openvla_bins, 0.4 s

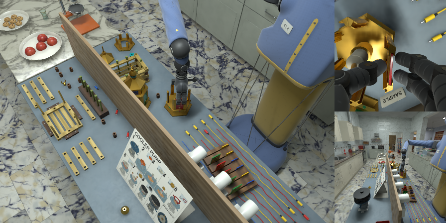R 72 -71 1561, 0 61 79, 9 79 -61, 11, tips 0 -17 176, 15 16 178, -15 16 178. Base. Camera 2202, 0 -56 -83

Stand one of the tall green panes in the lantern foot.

129 120 112 128 128 128 30 128 126 128 128 130 128 128 129 128 128 128 128
